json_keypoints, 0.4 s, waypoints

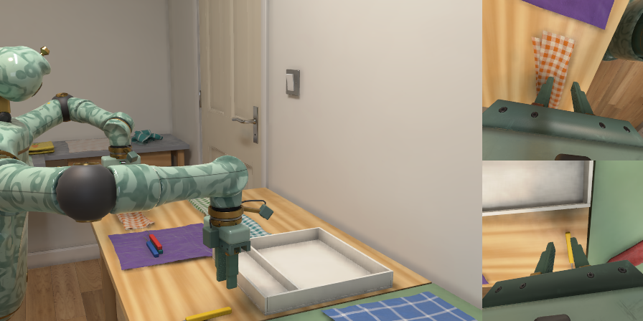R 538 -416 70, -1 -1 -100, 13 -99 1, 31. L 450 224 90, -1 0 -100, -100 0 1, 35. Base. Camera 189 -1307 521, 39 90 -21, 92 -40 -1
{"right": {"points": [539.0, -414.5, 189.5, 534.7, -390.3, 69.3, 541.6, -440.8, 69.7]}, "left": {"points": [450.5, 223.9, 209.6, 422.3, 223.8, 89.7, 477.4, 223.7, 89.4]}, "base": [0.0, 0.0, 0.000]}

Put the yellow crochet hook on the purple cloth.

{"right": {"points": [542.9, -424.9, 170.3, 540.5, -400.9, 50.0, 543.7, -451.8, 50.6]}, "left": {"points": [450.8, 224.1, 209.4, 422.6, 224.0, 89.5, 477.7, 223.9, 89.2]}}
